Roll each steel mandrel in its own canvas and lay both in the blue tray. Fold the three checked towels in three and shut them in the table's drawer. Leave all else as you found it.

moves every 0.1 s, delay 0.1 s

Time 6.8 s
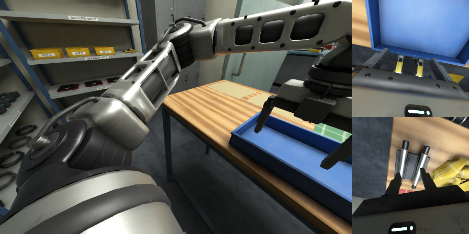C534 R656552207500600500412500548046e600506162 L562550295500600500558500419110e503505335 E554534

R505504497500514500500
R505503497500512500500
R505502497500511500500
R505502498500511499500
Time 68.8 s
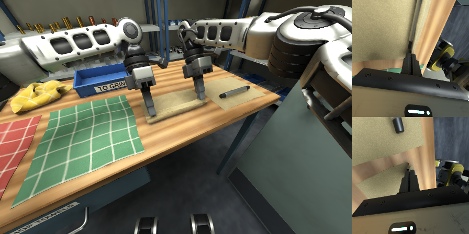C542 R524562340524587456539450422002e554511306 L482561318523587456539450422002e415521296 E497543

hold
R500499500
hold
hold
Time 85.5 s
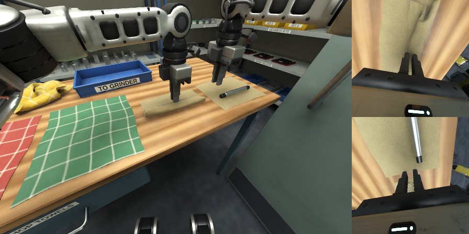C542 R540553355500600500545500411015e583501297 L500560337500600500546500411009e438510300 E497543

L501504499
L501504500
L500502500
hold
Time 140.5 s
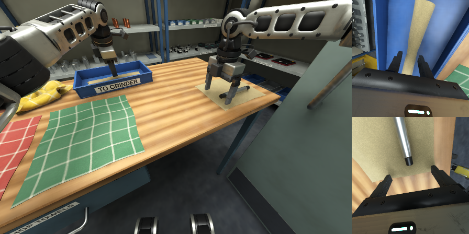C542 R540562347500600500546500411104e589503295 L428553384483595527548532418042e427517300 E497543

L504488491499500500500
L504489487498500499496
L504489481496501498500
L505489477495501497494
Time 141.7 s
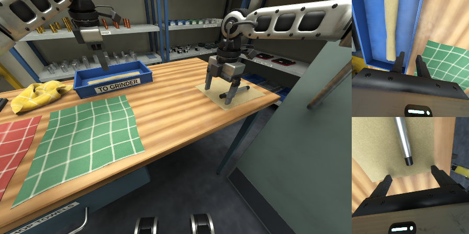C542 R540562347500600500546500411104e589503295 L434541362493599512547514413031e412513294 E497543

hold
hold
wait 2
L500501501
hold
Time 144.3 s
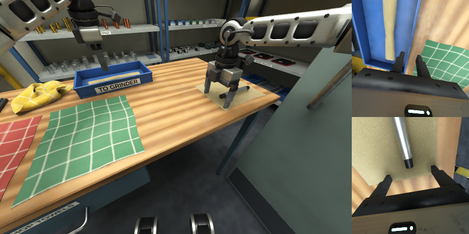C542 R540567347500600500546500411104e589505295 L434541362493599512547514413031e413513294 E497543

R498503499
R496503498
R494503497
R493503496
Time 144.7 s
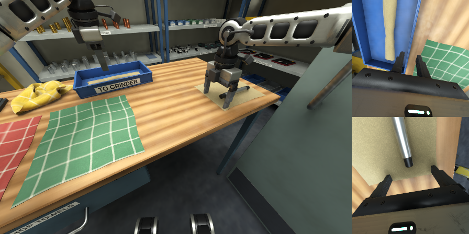C542 R539567347500600500546500411104e589504295 L434541362493599511547514413031e413513294 E497543

R491503495
R489503494
R488503494
R487503493
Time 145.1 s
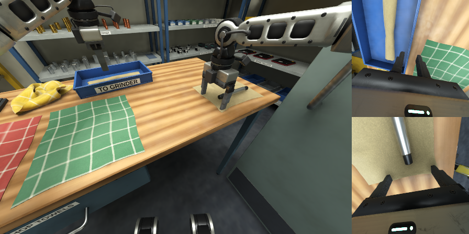C542 R535567345500600500546500411104e588504296 L434541362493599511547514413031e413513294 E497543

R486503493
R485503492
R485503491
R484503491
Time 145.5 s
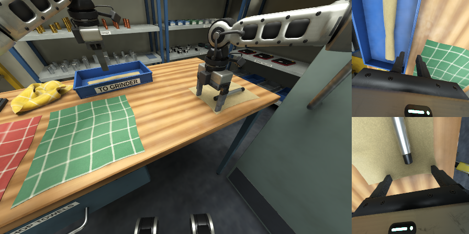C542 R530567342500600500546500411104e586503297 L434541362493599511547514413031e413513294 E497543

R483503491
R482503490
R481503490
R481503490
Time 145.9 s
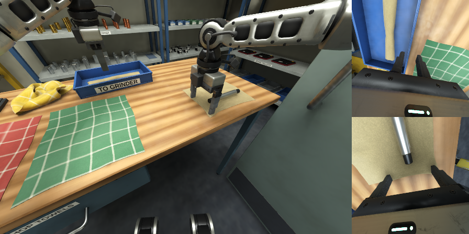C542 R524567338500600500546500411104e583502298 L434541362493599511547514413031e413513294 E497543

R480503489
R480503489
R480503489
R480503489
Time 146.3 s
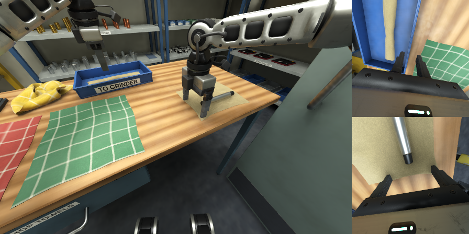C542 R516567334500600500546500411104e578502299 L434541362493599511547514413031e413513294 E497543

R480503489
R480503489
R480503489
R480503489
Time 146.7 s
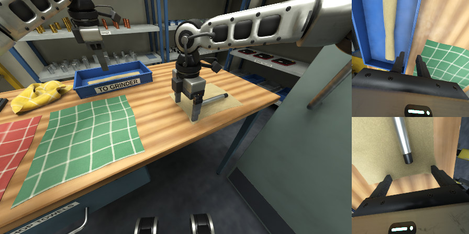C542 R507567330500600500546500411104e572500300 L434541362493599511547514413031e413513294 E497543

R480503489
R480503489
R481503489
R482503489
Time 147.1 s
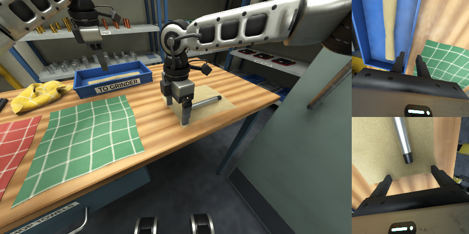C542 R500567326500600500546500411104e568500301 L434541362493599511547514413031e413513294 E497543

R482503490
R482503490
R483503490
R484503491
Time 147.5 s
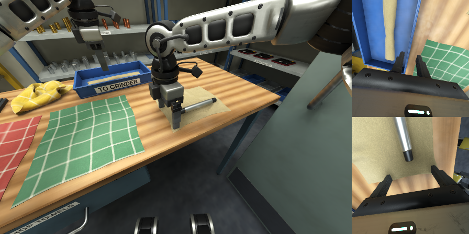C542 R493567322500600500546500411104e562500302 L434541362493599511547514413031e413513294 E497543

R485503492
R486503492
R487503493
R488503493
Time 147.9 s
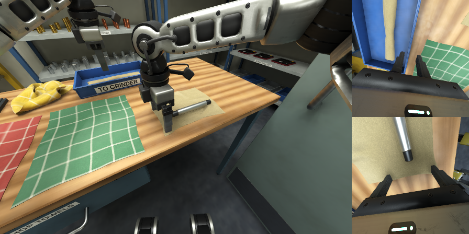C542 R488567319500600500546500411104e557499302 L434541362493599511547514413031e413513294 E497543

R489503494
R490503494
R491503495
R492503496
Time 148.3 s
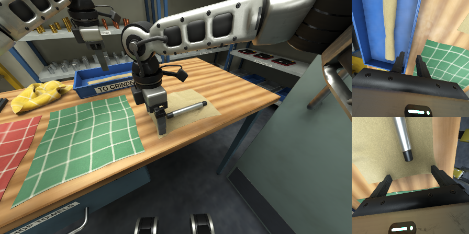C542 R484567317500600500546500411104e553499302 L434541362493599511547514413031e413513294 E497543

R494503497
R496503497
hold
hold
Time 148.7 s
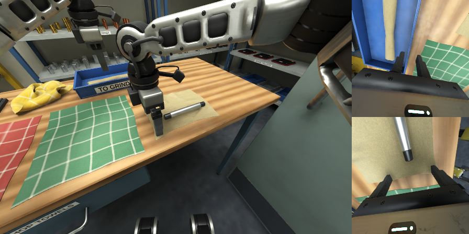C542 R482567316500600500546500411104e552499302 L434541362493599511547514413031e413513294 E497543

hold
hold
R498500499 L501501499
R498495499 L501501497
R499489500 L502502495499500499500
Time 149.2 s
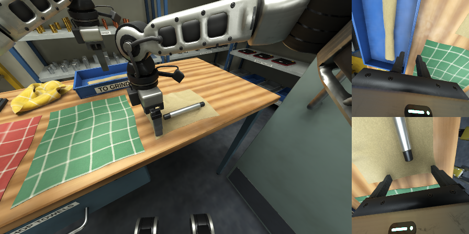C542 R482566315500600500546500411104e551499302 L434541362493599511547514413031e413513294 E497543

R500485500 L504502493
R500485500 L505503492
R501488501500501500496 L505503490499500499500e492498495
R504493502 L508503487e492495495
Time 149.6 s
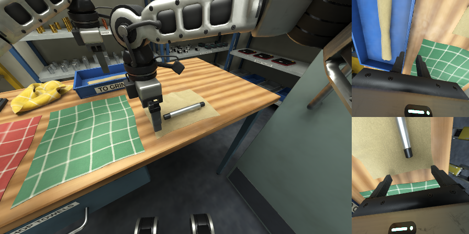C542 R482560316500600500545500411100e552497300 L436542358494599510547512413031e410514292 E497543

R507497502500500500490 L511503484498500499497e492494494
R514498503 L515504480498501499497e491491492
R520499505500500500487 L519506475498501499500e490493492
R526499506 L523506471497500499500e492498494
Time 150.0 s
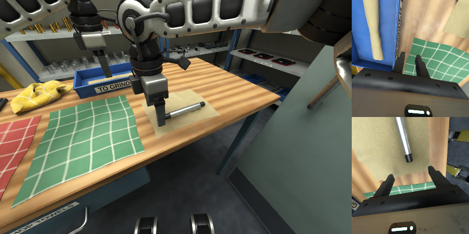C542 R487559317500600500545500411077e557496300 L442544349495600508547509412028e405511289 E497543

R530499508500500500485 L526507468497500498500e493499495
R533499508 L528508466497501498500e495499496
R534499508500500500486 L530508465497501498497e497500498
R535500509 L531508465497501498500
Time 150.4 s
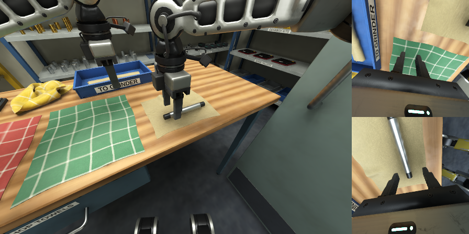C542 R499558320499600500545500411049e567496299 L453547337497600505546505412025e403511287 E497543

R535500509500500500488 L531509466497501498500
R533500507 L530509468497501499500
R531500507500500499494 L529509470497500499500
R526500506 L526509474498500499500
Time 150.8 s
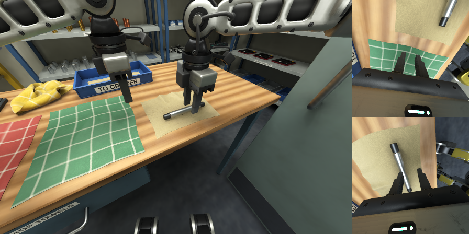C542 R515558324499600500545501411030e582498296 L467551321499600500546501411025e405512289 E497543

R522500504500500500497e516501493 L524509478
R518500503e513500493 L523509481
R515501502500500500497 L522509484499500499497
R513502502 L522509486e514498507
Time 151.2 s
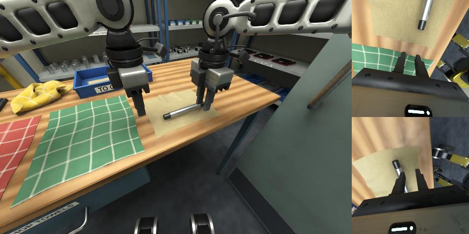C542 R524558325499600500545501411024e588499293 L477555312499600499546500411024e410512292 E497543

R512503502 L522509487e515497507
R512505501 L521510488
R510506501 L519511490
R507506501 L515510493
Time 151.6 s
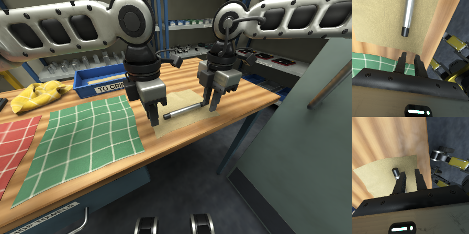C542 R528560326499600500545501411024e592500292 L485559308500600499546499411022e414512294 E497543

R505505501500500500497 L510509495
R503506500 L506508497
R501508500 L503508499
R500508500 L502507500
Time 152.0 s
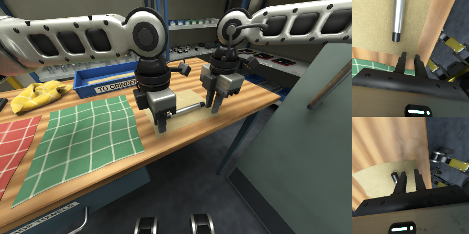C542 R530562326500600500545501411021e593502291 L489562306500600499546499411022e418513296 E497543

R500506500 L501506500
hold
hold
R500500500 L500500500
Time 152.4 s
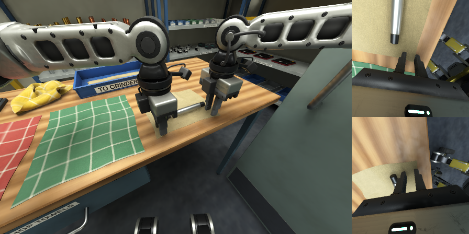C542 R530565326499600500545501411021e594503292 L490564306500600499546499411022e419514296 E497543

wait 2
R500502500 L500502500
R501504501 L500504500501501500500
R501504501499500499500 L499505499
R501504501 L499505499
hold
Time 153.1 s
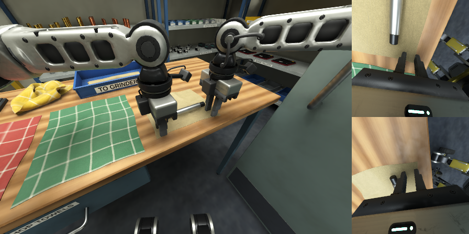C542 R530566326500600500545500411021e593503292 L490566305500600500545500411022e418515297 E497543

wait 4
R500502500 L500501500
R500503500 L500503500
R500504500 L500503500
L500504500
hold
R500504500500500500497 L500504501500500500497
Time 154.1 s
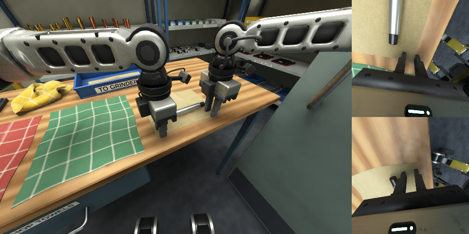C542 R530567327500600500545500411021e593504293 L490567306500600500545500411022e418515297 E497543

R499504501 L500503501
R499503502500500500495 L499503502500500500496
R499503502 L499503503
R499503502500500500496 L499503503500500500496
